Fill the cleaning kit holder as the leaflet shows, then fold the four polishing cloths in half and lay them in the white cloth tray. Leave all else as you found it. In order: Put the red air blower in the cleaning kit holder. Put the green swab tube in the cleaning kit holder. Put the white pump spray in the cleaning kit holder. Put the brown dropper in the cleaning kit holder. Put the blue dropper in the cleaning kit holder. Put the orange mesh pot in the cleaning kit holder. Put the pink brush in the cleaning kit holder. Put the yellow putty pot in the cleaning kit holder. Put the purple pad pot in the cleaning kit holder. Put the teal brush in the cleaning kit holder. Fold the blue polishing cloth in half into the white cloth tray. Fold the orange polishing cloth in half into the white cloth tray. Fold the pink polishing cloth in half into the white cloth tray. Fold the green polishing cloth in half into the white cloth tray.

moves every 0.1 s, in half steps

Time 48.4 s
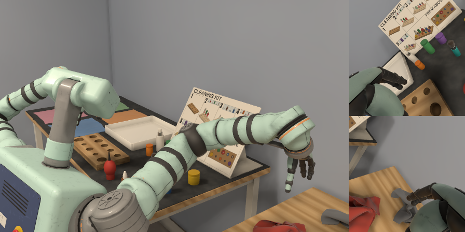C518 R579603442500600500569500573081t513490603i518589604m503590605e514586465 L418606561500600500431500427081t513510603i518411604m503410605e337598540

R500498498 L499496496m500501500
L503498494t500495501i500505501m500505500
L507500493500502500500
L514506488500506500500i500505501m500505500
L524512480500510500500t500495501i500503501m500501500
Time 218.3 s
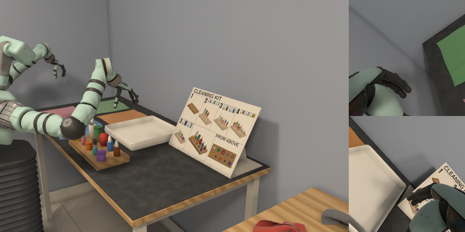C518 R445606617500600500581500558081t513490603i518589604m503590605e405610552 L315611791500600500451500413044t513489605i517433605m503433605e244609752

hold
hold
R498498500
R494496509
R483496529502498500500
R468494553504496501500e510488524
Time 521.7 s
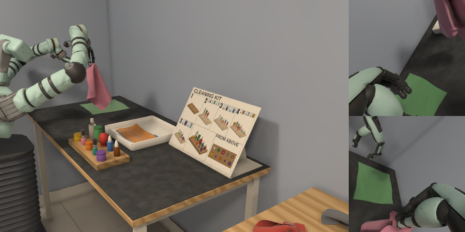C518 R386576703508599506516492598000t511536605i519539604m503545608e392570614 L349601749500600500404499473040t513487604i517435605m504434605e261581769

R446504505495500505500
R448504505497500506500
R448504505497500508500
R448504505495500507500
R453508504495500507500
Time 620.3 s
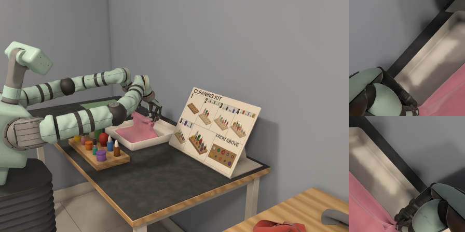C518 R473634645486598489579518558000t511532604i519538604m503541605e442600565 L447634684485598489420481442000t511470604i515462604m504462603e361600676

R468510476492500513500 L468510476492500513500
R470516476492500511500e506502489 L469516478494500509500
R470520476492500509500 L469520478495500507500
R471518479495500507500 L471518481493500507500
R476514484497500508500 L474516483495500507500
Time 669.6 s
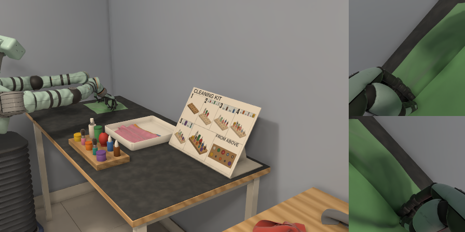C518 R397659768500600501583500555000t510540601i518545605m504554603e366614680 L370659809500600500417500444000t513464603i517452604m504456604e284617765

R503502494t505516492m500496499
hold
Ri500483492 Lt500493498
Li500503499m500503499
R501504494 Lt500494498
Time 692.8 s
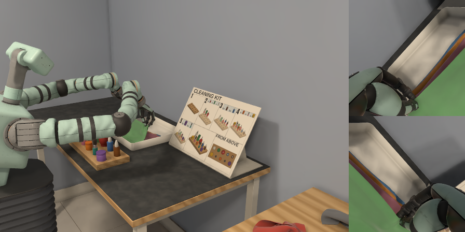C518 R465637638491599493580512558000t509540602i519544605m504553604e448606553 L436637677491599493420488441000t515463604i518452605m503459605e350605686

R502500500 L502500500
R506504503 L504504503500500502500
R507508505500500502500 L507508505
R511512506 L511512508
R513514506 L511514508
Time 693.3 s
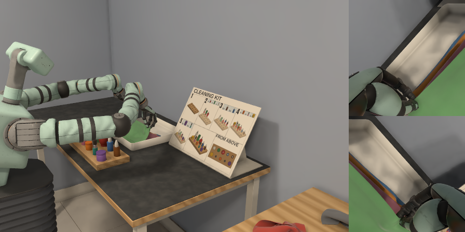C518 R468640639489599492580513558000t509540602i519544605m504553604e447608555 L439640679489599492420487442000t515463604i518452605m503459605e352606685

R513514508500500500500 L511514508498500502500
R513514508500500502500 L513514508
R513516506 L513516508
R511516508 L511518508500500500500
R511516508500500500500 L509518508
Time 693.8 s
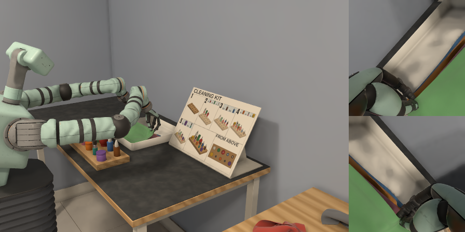C518 R472645642488599492580515558000t509540602i519544605m504553604e446610558 L443646682488599491420485442000t515463604i518452605m503459605e355609683

R511518506 L509516508500500502500
R509518506500500500500 L509516508
R509516506500500500500 L509516508
R507514505 L507514505
R506512503500500500500 L506512503
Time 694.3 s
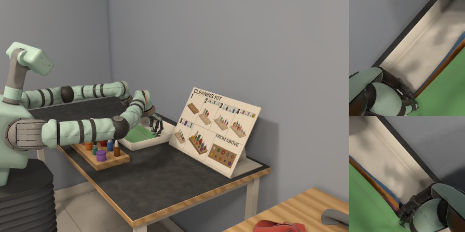C518 R475651644487599491580516558000t509540602i519544605m504553604e444613562 L446651684487599490420484442000t515463604i518452605m503459605e358612681

R504506501 L504508503
R502502500
L498498500
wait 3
Rt504500500i499497498m500501500 Lt499496498i500502499m500498500
Rt504487502i499508500m500504501 Lt498509500i500494500m500488501
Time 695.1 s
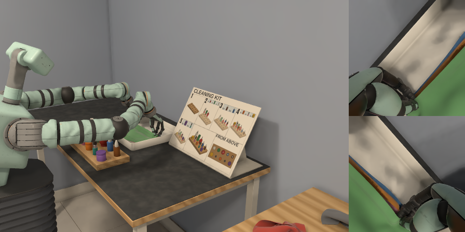C518 R476652645487599491580516558000t509540602i519544605m504553604e443614563 L447652685487599491420484442000t515463604i518452605m503458605e359612680

Rt504479503i499515500m500507501 Lt498518501i500488501m500485501
Rt504478502i499516500 Lt498519501i500487501m501486500
Rt501487501i500511500 Lt499513501i500492501m501490500
Ri500504500 Lt500505500i500497500m500494500
hold
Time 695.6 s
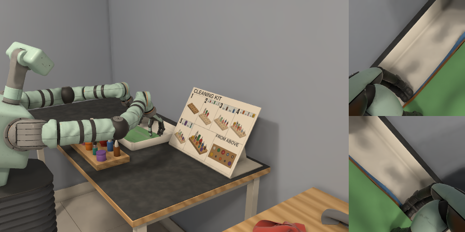C518 R476652645487599491580516558030t513518605i518561605m504560605e443614563 L446652685487599491420484442029t512482605i518439606m504440605e359612680

hold
hold
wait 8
R498492498 L498492498
R498490498 L498490498
R498488498 L498488500
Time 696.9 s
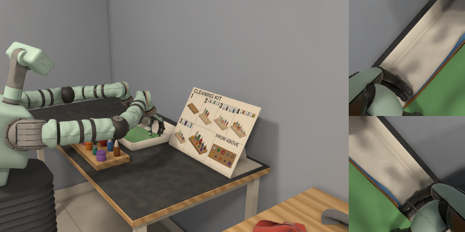C518 R476651645487599491580516558030t513517605i518561605m504560605e443613563 L447651685487599491420484442030t513482604i518439606m503439605e359612680

R498486500 L498486500
R498486500 L498486500
R498486498 L498486500
R498488498 L500486498
R498492498 L498490498
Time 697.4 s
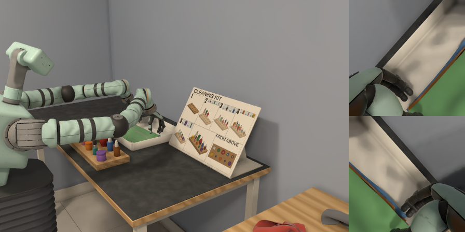C518 R476648645487599491580516558030t513517605i518561605m504560605e443612563 L447649685487599491420484442030t513482604i518439606m503439605e359611679

hold
hold
hold
R496492497t500495500i500505500m500506500 L496492497t500505500i500495500m500495500
R497486495500500498500t500490500i500511500m500511500 L494486497500500498500t500511500i500489500m500489500
R495476493t500485500i500516500m500516500 L492476497503500496500t500516500i500485500m500485500
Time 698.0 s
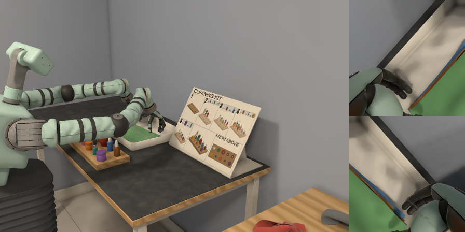C518 R476647645488599491580515558044t513511605i518568605m504568605e443611563 L446647685488599491420485442043t513488605i518432606m503432605e359610680

R492466488503500496500t500482500i500517500m500517500 L487466496503498496500t500518500i500483500m500483500
R487458480503500494500t500482499i500516500m500518500 L479458494503500496500t500518499i500484499m500482500
R482452473503500494500t500486498i500512499m500514500 L471452491503500494500t500514499i500489499m500486500
R479452468503500494500i500507499 L464452488503500494500i500492499
R474456461505500497500 L456456486503500496500
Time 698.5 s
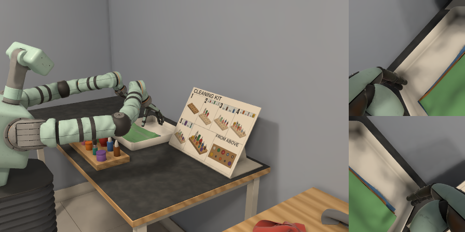C518 R472636639493600494580509559081t513490603i518588605m504590606e447607556 L439636683493600494420491441081t512510603i518411604m503411606e352606685

R471460456503500496500 L450460485503500496500
R469462456503500496500 L448464483503500496500
R469464456502500498500 L448464485502500498500
R469464454502500498500 L448464483502500498500
R469464454 L448464483502500498500
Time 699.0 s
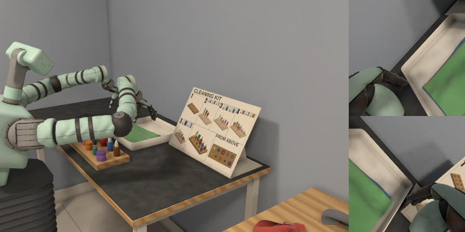C518 R464626627497600498581504559081t513489603i518589604m504590605e450603542 L426627679497600498420496441081t513510603i518413605m503410606e341600691

R469464454500500498500 L448466483502500498500
R471466456501500496500 L450466483500500498500
R472470461 L454468486500500498500
R475472467500500500500 L461472489500500498500
R480478474502500500500 L469478491500500498500
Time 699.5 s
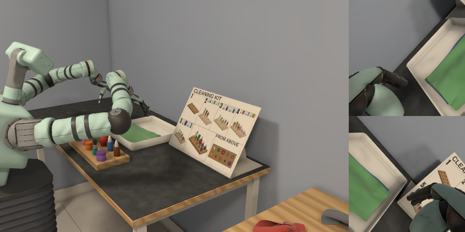C518 R457619616500600500581501559081t513489603i518589604m504590605e451596532 L414619676500600499419500441081t513510603i518413605m503410606e330594695

R487484481 L479484492
R492490488500500500500 L487490494
R497494493 L494494497
hold
hold
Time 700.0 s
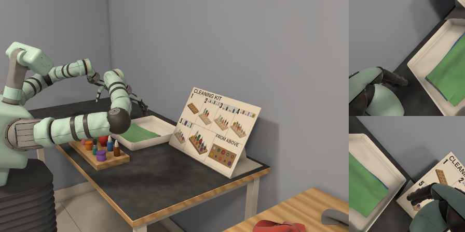C518 R456617614500600500581500559081t513489603i518589604m504590605e451595530 L412618675500600499419500441081t513510603i518413605m503410606e328593695

L496496497502500500500
hold
hold
hold
hold
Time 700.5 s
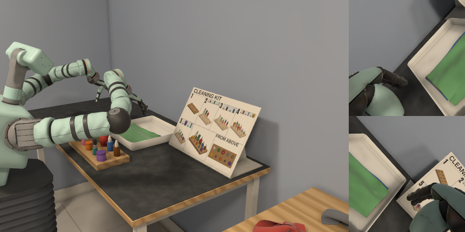C518 R456617614500600500581500559081t513489603i518589604m504590605e451595530 L411617675500600500419500441081t513510603i518413605m503410606e328593695

R498496500
hold
R498496500
hold
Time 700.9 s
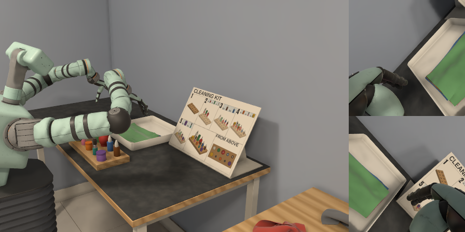C518 R456617615500600500581500559081t513489603i518589604m504590605e451595530 L411617675500600500419500441081t513510603i518413605m503410606e328593695

hold
hold
hold
hold
hold
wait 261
done
